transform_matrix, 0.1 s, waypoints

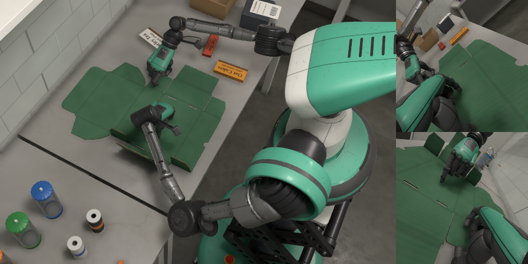R 582 -171 -1, 1 11 -99, 9 99 11, 27, tips 16 17 107, 16 74 108, 6 44 74, -10 40 66, -22 39 60. L 468 5 17, 2 0 -100, -1 100 0, 51, tips 14 -1 124, 15 -91 125, 6 -43 74, -10 -40 66, -21 -39 60. Base. Camera 70 706 1321, 19 -48 -85, -89 -46 6
right matrix: -0.996 0.088 0.013 0.582 0.088 0.990 0.114 -0.171 -0.002 0.115 -0.993 -0.001; gripper: 0.027; thumb: 0.016 0.017 0.107; index: 0.016 0.074 0.108; middle: 0.006 0.044 0.074; ring: -0.010 0.040 0.066; little: -0.022 0.039 0.060
left matrix: -1.000 -0.009 0.020 0.468 -0.009 1.000 -0.003 0.005 -0.020 -0.004 -1.000 0.017; gripper: 0.051; thumb: 0.014 -0.001 0.124; index: 0.015 -0.091 0.125; middle: 0.006 -0.043 0.074; ring: -0.010 -0.040 0.066; little: -0.021 -0.039 0.060
base: 0.000 0.000 0.000

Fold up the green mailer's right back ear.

right matrix: -0.996 0.086 0.003 0.582 0.086 0.988 0.125 -0.163 0.008 0.125 -0.992 -0.007; gripper: 0.025; thumb: 0.017 0.020 0.106; middle: 0.006 0.043 0.075; ring: -0.010 0.041 0.066; little: -0.021 0.038 0.060
left matrix: -1.000 -0.010 0.009 0.468 -0.010 0.999 0.037 0.007 -0.009 0.037 -0.999 0.002; gripper: 0.042; thumb: 0.015 -0.007 0.125; index: 0.016 -0.087 0.126; middle: 0.006 -0.044 0.069; ring: -0.010 -0.040 0.061; little: -0.020 -0.039 0.055
